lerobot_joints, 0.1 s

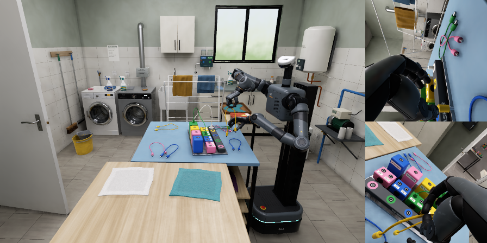R joints 105 52 -80 126 72 -82 98, 490 46 275, 0 1 -100, 100 5 1, 0, tips 16 38 109, 24 50 110, 6 45 63, -14 43 56. L joints 5 42 -27 136 -156 47 151, 454 19 99, 74 1 -67, -25 94 -25, 44, tips 16 -16 124, 26 -77 125, 6 -78 125, -15 -78 121. Torso joints 704. Base. Camera 991 1590 736, -8 -94 -34, -100 8 0
{"right_j1.pos": 105.2, "right_j2.pos": 51.8, "right_j3.pos": -80.2, "right_j4.pos": 126.4, "right_j5.pos": 72.1, "right_j6.pos": -82.1, "right_j7.pos": 97.6, "right_grip.pos": 0, "right_thumb_x.pos": 16.4, "right_thumb_y.pos": 37.6, "right_thumb_z.pos": 108.9, "right_index_x.pos": 24.2, "right_index_y.pos": 50.2, "right_index_z.pos": 109.6, "right_middle_x.pos": 5.6, "right_middle_y.pos": 45.0, "right_middle_z.pos": 63.4, "right_ring_x.pos": -13.6, "right_ring_y.pos": 43.4, "right_ring_z.pos": 56.1, "left_j1.pos": 5.2, "left_j2.pos": 42.1, "left_j3.pos": -27.0, "left_j4.pos": 136.1, "left_j5.pos": -156.2, "left_j6.pos": 47.1, "left_j7.pos": 150.9, "left_grip.pos": 46, "left_thumb_x.pos": 16.4, "left_thumb_y.pos": -16.5, "left_thumb_z.pos": 123.7, "left_index_x.pos": 26.3, "left_index_y.pos": -77.3, "left_index_z.pos": 124.6, "left_middle_x.pos": 5.6, "left_middle_y.pos": -77.5, "left_middle_z.pos": 124.8, "left_ring_x.pos": -15.3, "left_ring_y.pos": -77.8, "left_ring_z.pos": 121.1, "t1.pos": 704.1, "forward.pos": 0.0, "left.pos": 0.0, "turn_left.pos": 0.0}

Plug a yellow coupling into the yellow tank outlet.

{"right_j1.pos": 105.2, "right_j2.pos": 51.8, "right_j3.pos": -80.2, "right_j4.pos": 126.2, "right_j5.pos": 72.2, "right_j6.pos": -82.1, "right_j7.pos": 97.5, "right_grip.pos": 0, "right_thumb_x.pos": 18.4, "right_thumb_y.pos": 46.6, "right_thumb_z.pos": 103.7, "right_index_x.pos": 23.2, "right_index_y.pos": 42.1, "right_index_z.pos": 104.5, "right_middle_x.pos": 5.6, "right_middle_y.pos": 45.0, "right_middle_z.pos": 63.4, "right_ring_x.pos": -13.5, "right_ring_y.pos": 43.5, "right_ring_z.pos": 56.1, "left_j1.pos": -2.6, "left_j2.pos": 31.9, "left_j3.pos": -24.6, "left_j4.pos": 133.5, "left_j5.pos": -163.2, "left_j6.pos": 45.3, "left_j7.pos": 142.2, "left_grip.pos": 43, "left_thumb_x.pos": 16.4, "left_thumb_y.pos": -19.5, "left_thumb_z.pos": 123.7, "left_index_x.pos": 26.3, "left_index_y.pos": -74.3, "left_index_z.pos": 124.6, "left_middle_x.pos": 5.6, "left_middle_y.pos": -74.5, "left_middle_z.pos": 124.8, "left_ring_x.pos": -15.3, "left_ring_y.pos": -74.8, "left_ring_z.pos": 121.1, "t1.pos": 702.8, "forward.pos": 0.0, "left.pos": 0.0, "turn_left.pos": 0.0}
